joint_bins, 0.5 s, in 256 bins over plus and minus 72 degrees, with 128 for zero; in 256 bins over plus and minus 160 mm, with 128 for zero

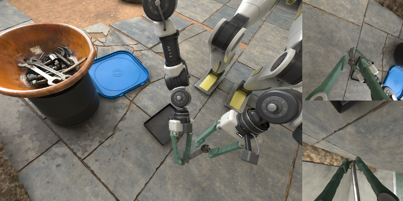R joints 75 11 -113 53 34 -12 39, 575 15 114, 62 57 -54, -78 54 -33, 23. L joints 71 19 -59 99 -59 -65 -52, 538 45 257, 27 -19 -94, 9 -97 22, 41. Torso joints 21. Camera 793 -37 747, -47 -29 -83, -62 78 8

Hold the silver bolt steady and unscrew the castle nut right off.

128 128 128 128 128 128 128 1 153 132 94 128 132 142 56 84 128
